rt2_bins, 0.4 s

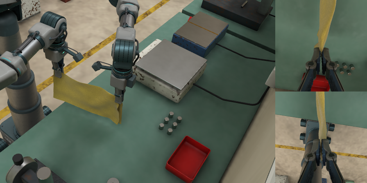R 305 -4 178, 0 0 -100, 21 -98 0, 3. L 558 45 177, 0 0 -100, -21 98 0, 2. Base. Camera 946 -525 941, -34 61 -72, 81 58 11

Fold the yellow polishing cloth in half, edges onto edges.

0 121 142 124 129 128 95 255 128 109 123 128 127 95 255 128 128 128
